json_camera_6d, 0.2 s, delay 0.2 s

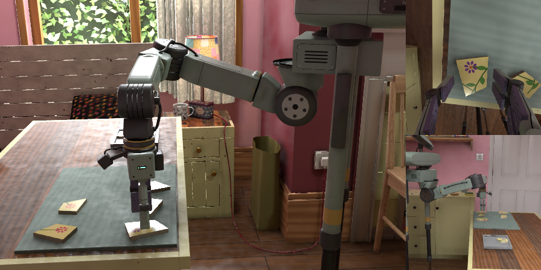R -128 167 1020, 1 95 31, -20 -30 93, 69. Base. Camera 1279, -1 -95 -30
{"arm": {"position": [-0.128, 0.167, 1.020], "rotation": [-0.980, 0.072, -0.187, -0.200, -0.297, 0.934], "gripper": 0.069}, "base": [0.000, 0.000, 0.000]}

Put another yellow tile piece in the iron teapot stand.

{"arm": {"position": [-0.127, 0.183, 1.025], "rotation": [-0.980, 0.072, -0.187, -0.200, -0.298, 0.933], "gripper": 0.069}, "base": [0.000, 0.000, 0.000]}
